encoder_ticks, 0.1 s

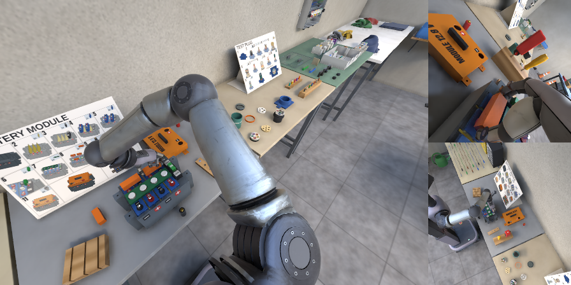R joints 119 21 42 93 -79 -88 153, 496 -163 125, 0 0 -100, -11 -99 0, 57, tips 12 3 105, 20 72 106, 6 73 105, -9 36 47. Torso joints 822. Base. Head -48 49. Camera 103 -60 642, 44 -49 -75, -75 -66 0
3397,2289,2523,3104,1150,1045,3788,57,12,3,105,20,72,106,6,73,105,-9,36,47,822,0,0,2048,1498,2600

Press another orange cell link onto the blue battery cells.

3389,2287,2520,3100,1148,1052,3790,41,16,47,94,19,50,102,5,52,100,-9,37,47,822,0,0,2048,1499,2599
